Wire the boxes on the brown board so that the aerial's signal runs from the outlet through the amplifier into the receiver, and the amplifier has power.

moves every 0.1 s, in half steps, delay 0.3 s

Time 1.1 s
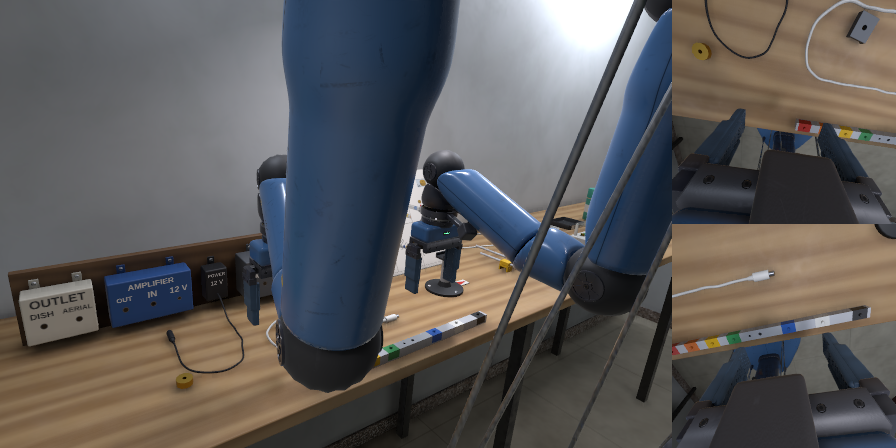C518 R551592445500600500584500554094e593558381 L480593411500600500584500554094e501556337

hold
B502500500
B506500498
B511500496
B517500495
B523500493
B527501492
B530501491
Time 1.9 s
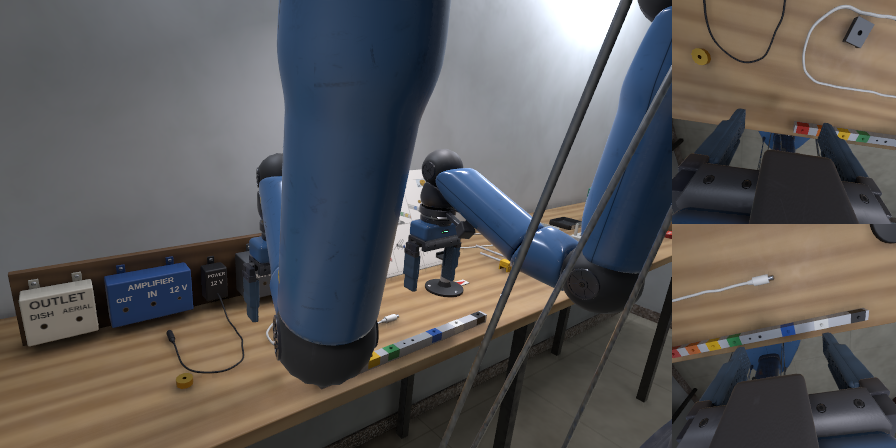C518 R551592447500600500585500553094e592558383 L480592414500600500584500554094e499556340

B533500490
B535500489
B536500489
B536500489
B535500489
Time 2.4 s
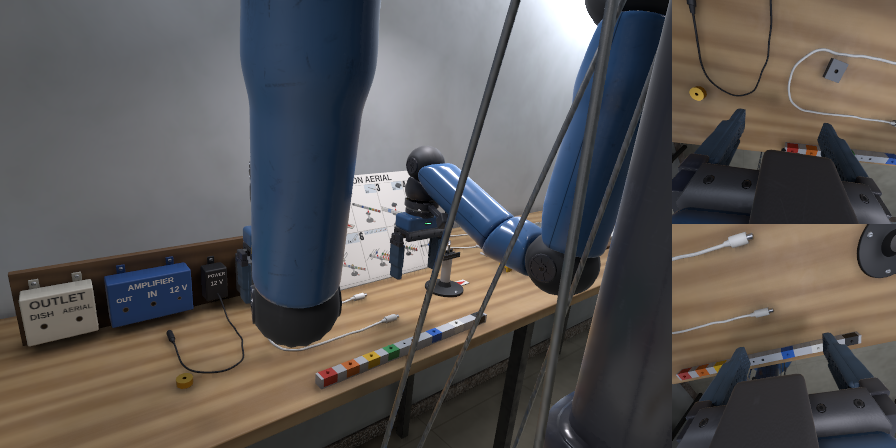C518 R546592462500600500586500550094e586558395 L473593431500600500586500551094e491556355

B533501490
B530501491
B526500492
B522500493
B517500495
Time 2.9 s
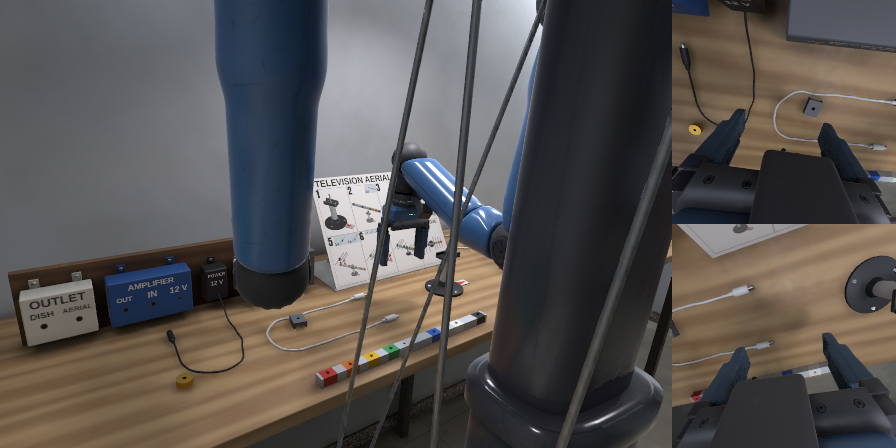C518 R541593479500600500588500547094e578558410 L467593452500600500588500547094e482556374

B512500496
B506500498
hold
hold
hold
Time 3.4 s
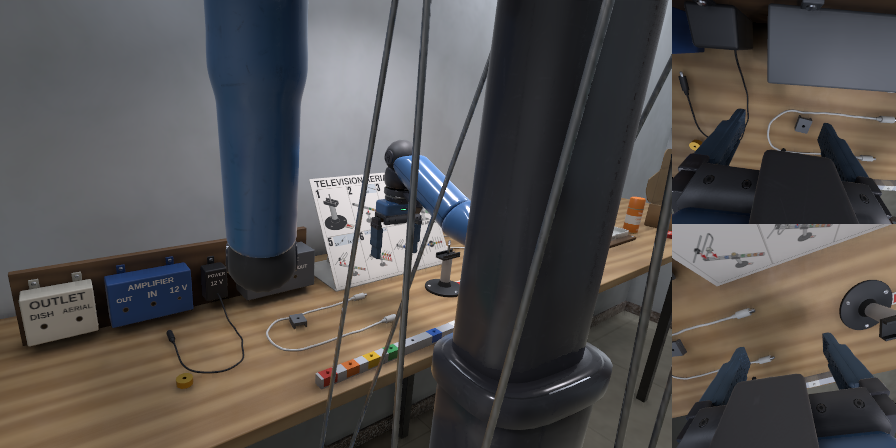C518 R539593488500600500589500545094e574558419 L465593462500600500589500545094e477556385

hold
hold
hold
L484504490500500500495
L468506475500498500483
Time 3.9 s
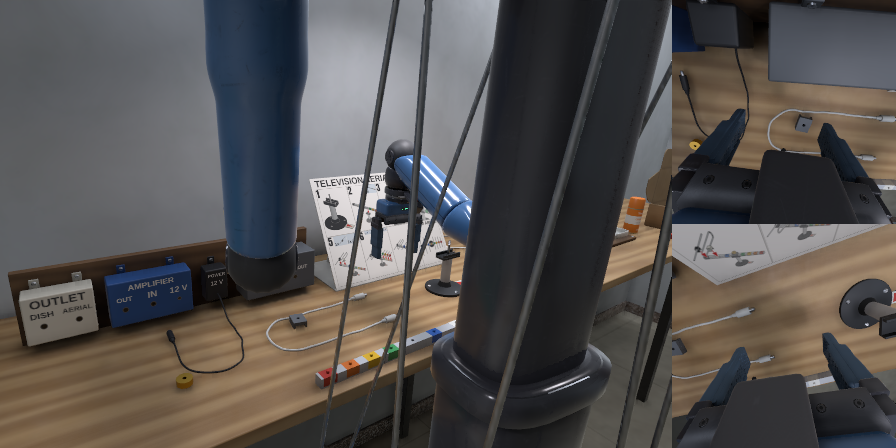C518 R539592487500600500589500545094e574558420 L465592461500600500589500545094e477556386

L447510459500496500500
L430514447500496500470
L421518442500494500500
L420520443500494500488
L420526447500494500500
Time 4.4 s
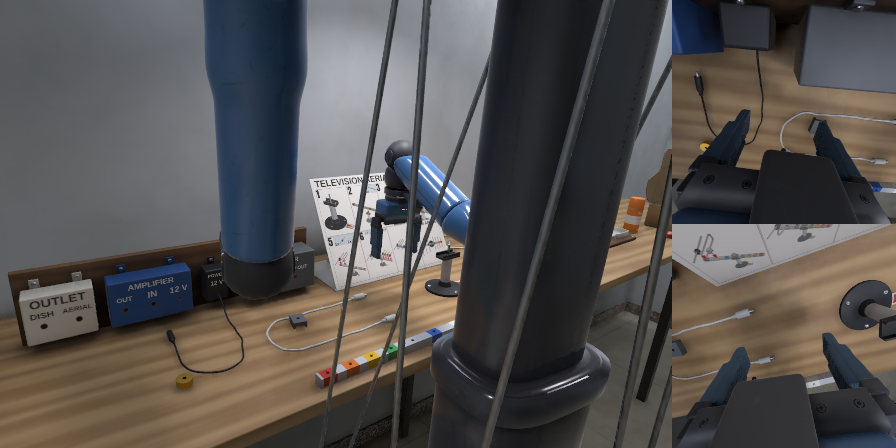C518 R539593487500600500589500545094e574558420 L456594455500600500588500547076e476557382

L421532451
L424542457499496503500
L426548462499494503500
L442540472
L461528483
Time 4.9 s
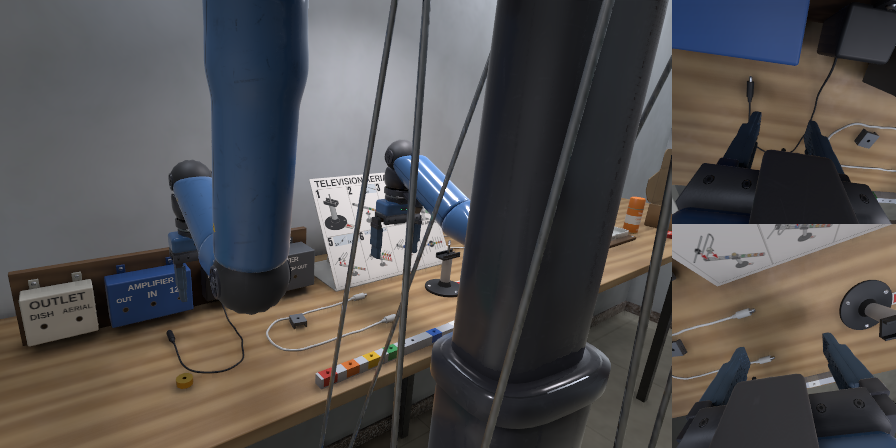C518 R539593487500600500589500545094e574558420 L434602440501600500586499551056e475558374

L480514492
hold
hold
hold
L500500500
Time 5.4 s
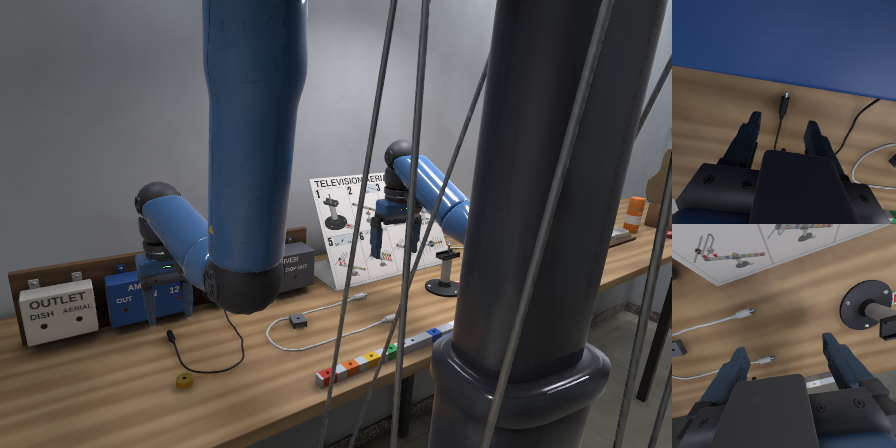C518 R539593487500600500589500545094e574558420 L423610435500600500585500553056e474558374

hold
L500506500500500500491
L498516501
L498528501500500500476
L496540502
L496542502500500500492
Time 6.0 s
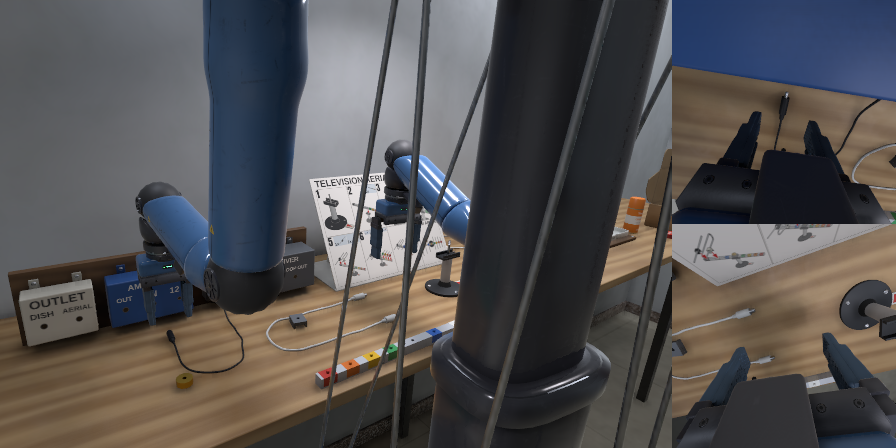C518 R539593487500600500589500545094e574558420 L423610435500600500585500553056e474558374

L498536501
L498526501
L500516500
L500506500
hold
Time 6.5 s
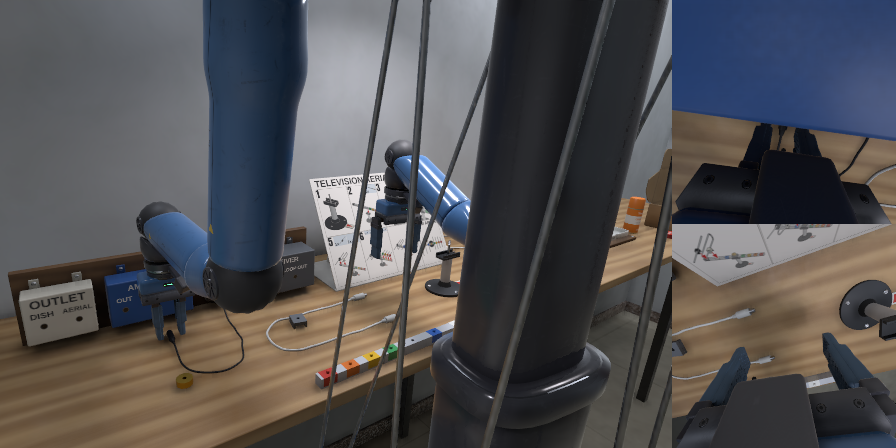C518 R539593487500600500589500545094e574558420 L422620435500600500585500553030e473558374

L500500500
L500500500500502500470
hold
hold
hold
hold
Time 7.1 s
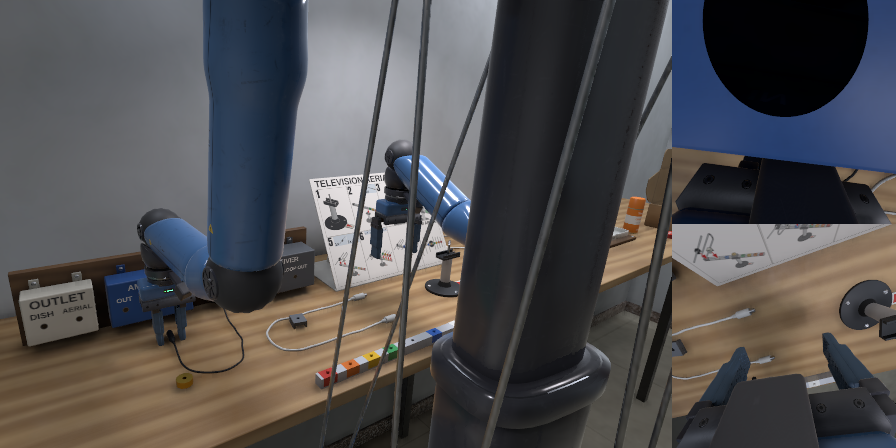C518 R539593487500600500589500545094e574558420 L422622435500600500585500552030e473558374

hold
hold
hold
hold
hold
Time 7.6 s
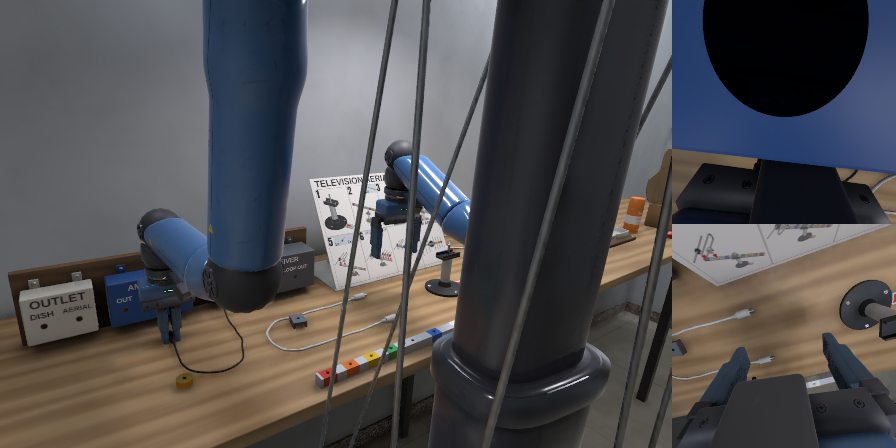C518 R539593487500600500589500545094e574558420 L422622435500600500585500552011e473558374

L500488500
L504474503500498500500
L514458515
L525448528500496500500
L526456532
L523472529499496498500
L512486516
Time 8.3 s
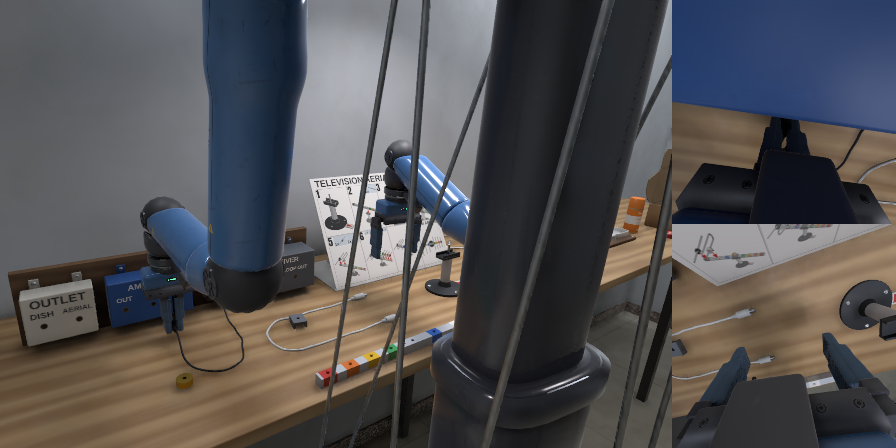C518 R539593487500600500589500545094e574558420 L424616438500600500585500553011e473558374

L504496505502500499500
hold
hold
hold
hold
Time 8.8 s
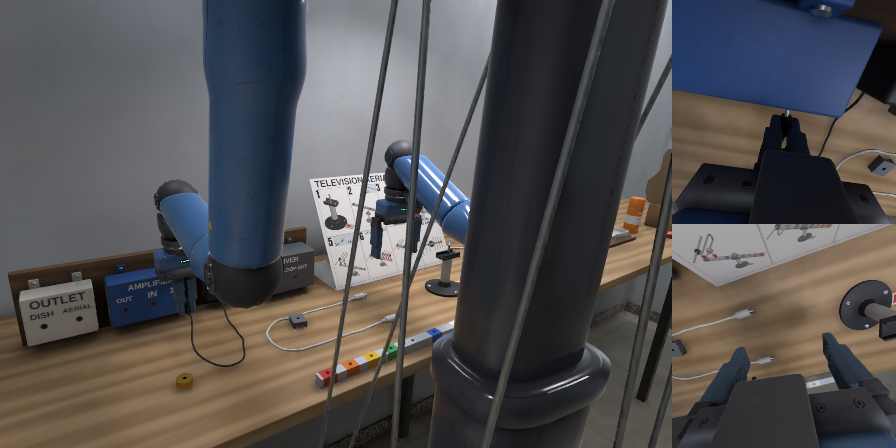C518 R539593487500600500589500545094e574558420 L428610443500600500583500555011e473557377

L492500511
L485500520
L483498526
L483498526
L486498522
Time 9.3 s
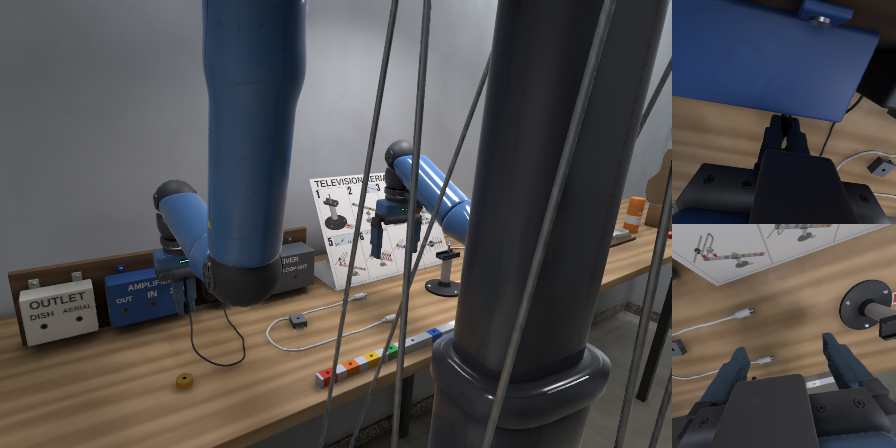C518 R539593487500600500589500545094e574558420 L427610444500600500584500555011e472557377

L490500516
L490498516
L487500519501500502500
L483500524
L483500524
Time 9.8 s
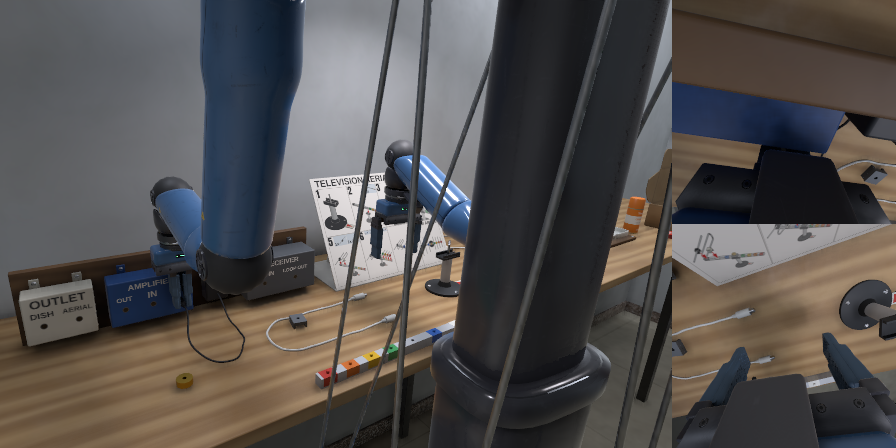C518 R539592487500600500589500545094e574558420 L424610449501600500584500555011e468556383

hold
hold
L489500514
L494500507
L498500501
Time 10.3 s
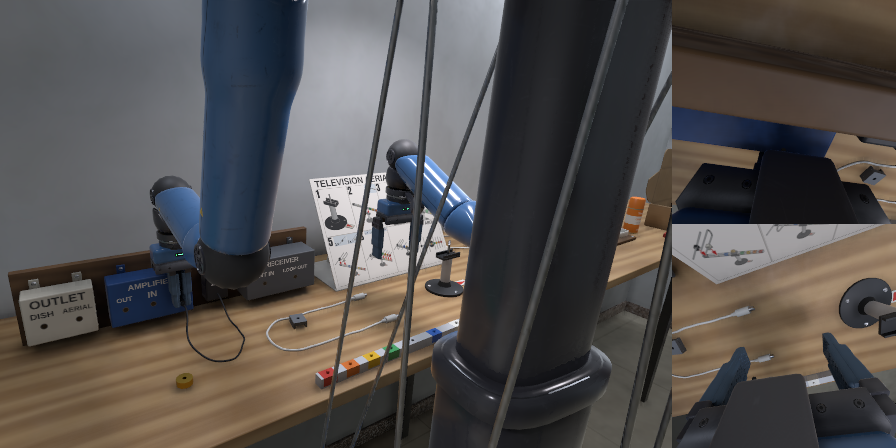C518 R539592486500600500589500545094e574558420 L423610450501600498584500555011e466555386

L503500496
L503498496
L503498496
hold
hold
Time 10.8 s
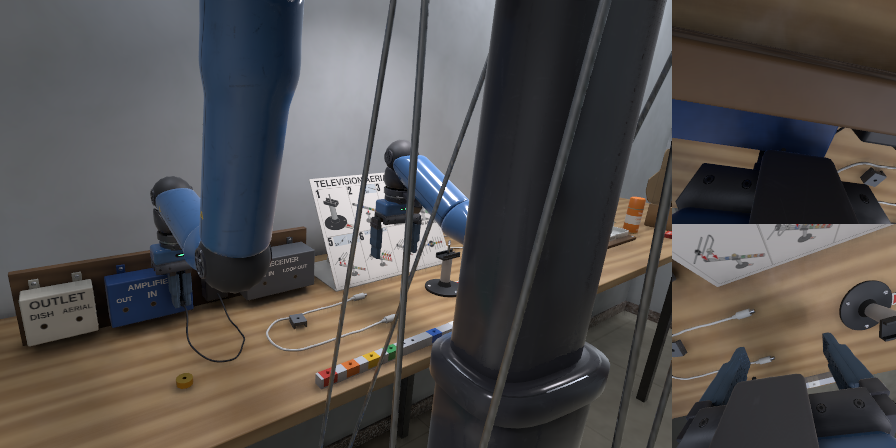C518 R538593488500600500589500545094e574558420 L423610450500600500584500555011e468556384

L503498496500500500521
hold
hold
hold
R501500497500502500496 L501498497
R498502490503516501500 L501488497
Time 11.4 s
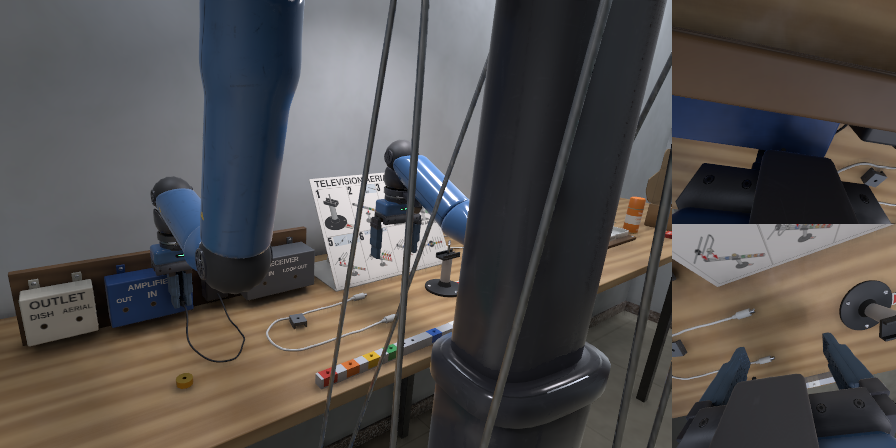C518 R539593488500600500589500545094e574558420 L423610450500600500584500555021e468556384

R496504482506532504487 L506474493
R493508468505552506500 L515458484500502500500
R492512455503570505478 L530444479500506500512
R492512451503578505500 L557446489501520502500
R493512452502578508491 L582458501501536502523
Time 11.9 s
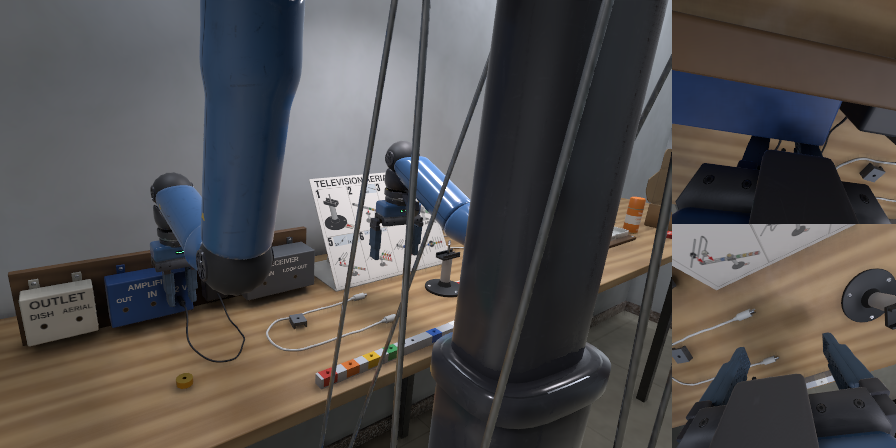C518 R538593485499600502594500533094e575558417 L424607449500600500584500555032e469556383

R493512452502578508500 L595468514502546499500
R491514453500578509494 L601476527502552499517
R491522453500574509500 L604488537500554500500
R490530452500568509500 L604498546497554499500
R490546452500552509500 L602504551497556499500
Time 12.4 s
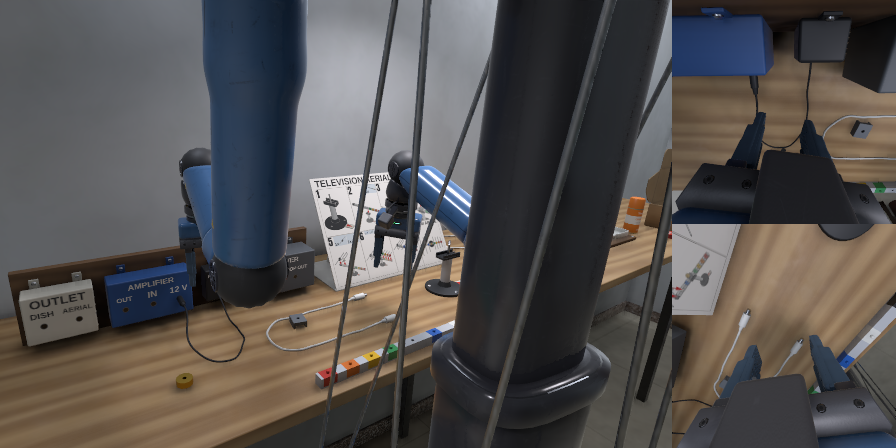C518 R536597472496600507593506464063e583558405 L441595447499600502594500533053e475557377

R493556457501536506500 L603508553499556498500
R498540472499520503500 L604508555499556498500
R498518487499508503500 L602506556499556498500
R498506496 L602506556499556498500
R499502498500500500500 L602508556499554498500
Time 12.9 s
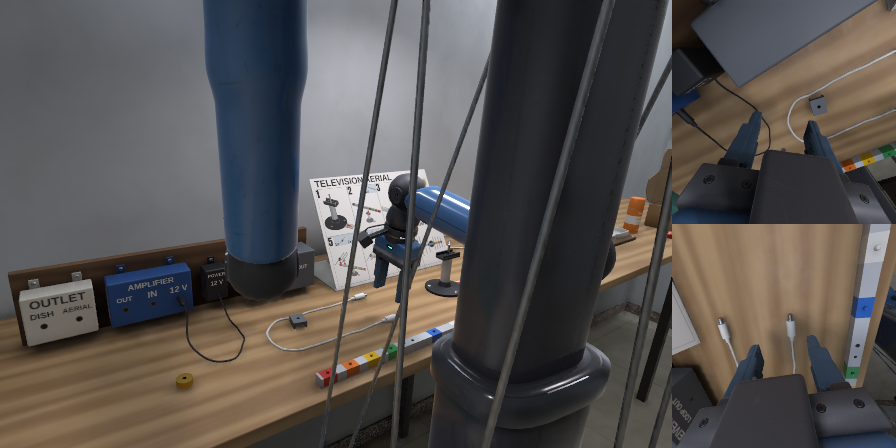C518 R534607459494599510559512420057e593555397 L469594459499600501598501482056e478557383

L600514552500552500500
L597522549502548499500
L589542546501534497500
L579558540501522497500
L560554529502512499500
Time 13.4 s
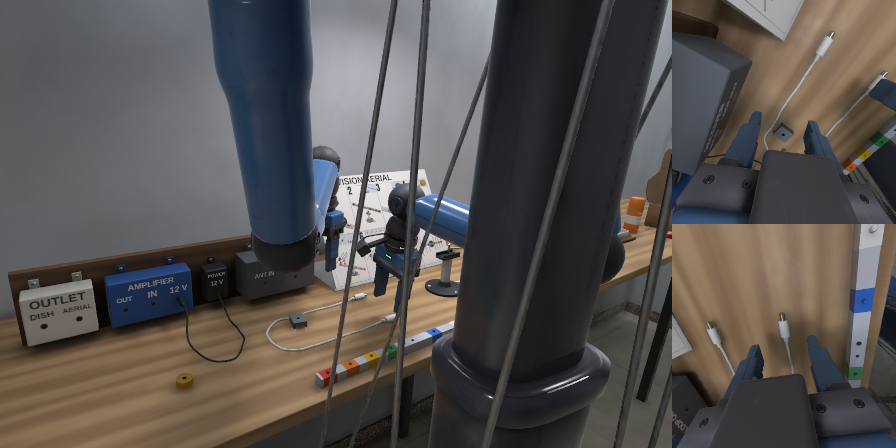C518 R533610458493599510556512418057e595555397 L497596474499600500576500435056e485553397

L541540520502506499500
L519522511
L505508502500502500500
L500500500
hold
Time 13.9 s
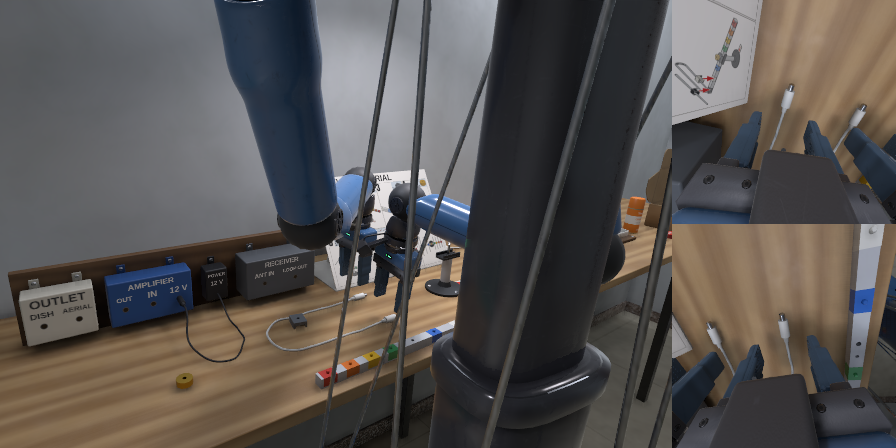C518 R533610458493599510556512418057e595555396 L516609483500600500561500421056e492548407

R500502500500500500490 L500502500502500499492
R501510502 L501510502500502500500
R502520504500502500475 L504522503500506500477
R504534505500504500500 L506534504500508500500
R505542506500504500494 L505542502500508500488
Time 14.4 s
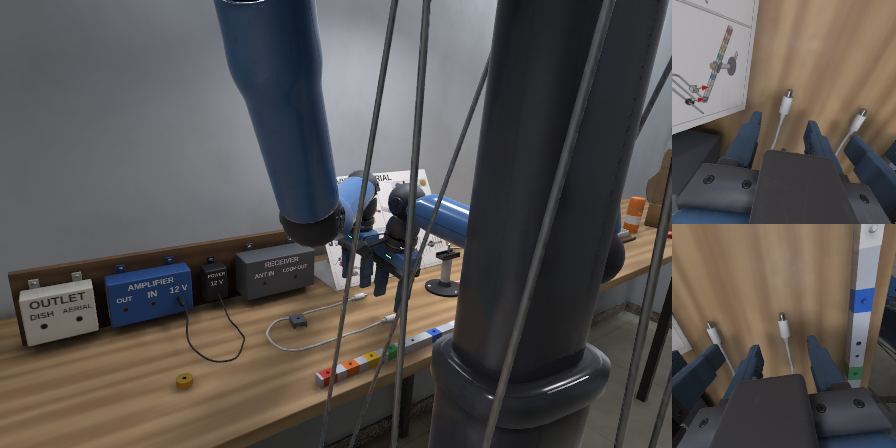C518 R533610458493599510556512418057e595555396 L516610484500600500561500421056e493547407

R503538505 L505538502500506500500
R499530503500502500500 L503532501502504499500
R498520501 L500520500
R498512501 L499512498
R500506500
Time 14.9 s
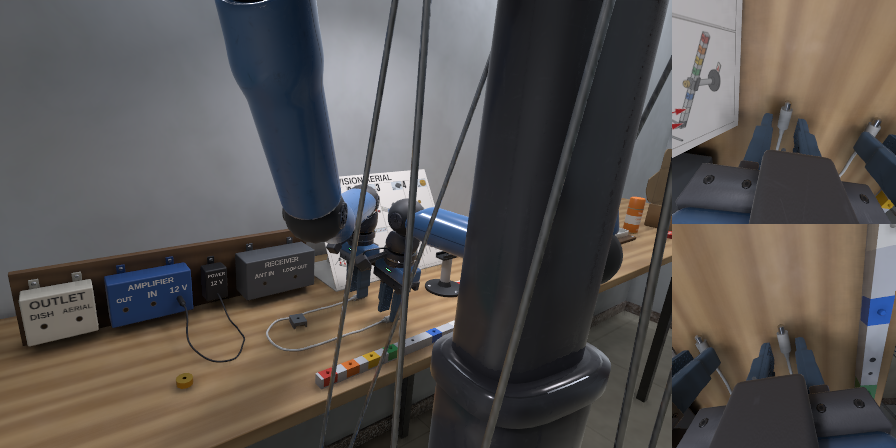C518 R534619459493599510554512417030e594555397 L518619484500600500556500417030e494546410

hold
L500500500
R500502500500500500470 L500500500498500501470
L500500500
hold
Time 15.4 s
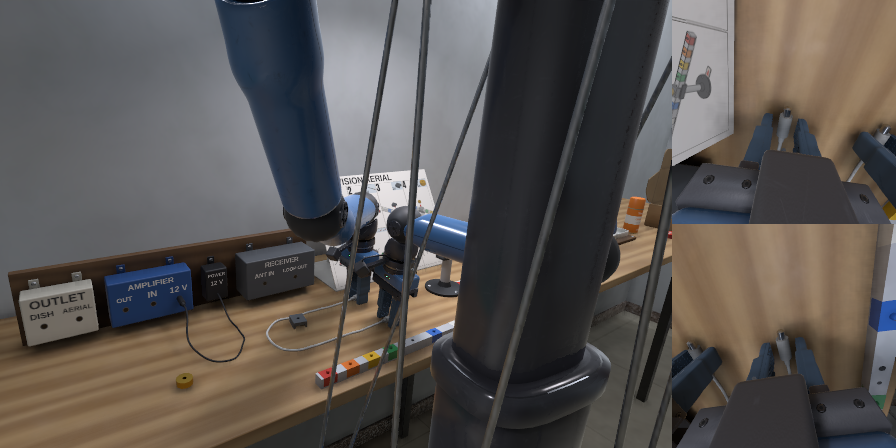C518 R534622459494599510554512417030e593555397 L518622484500600501555501416030e494546410

hold
hold
hold
hold
hold
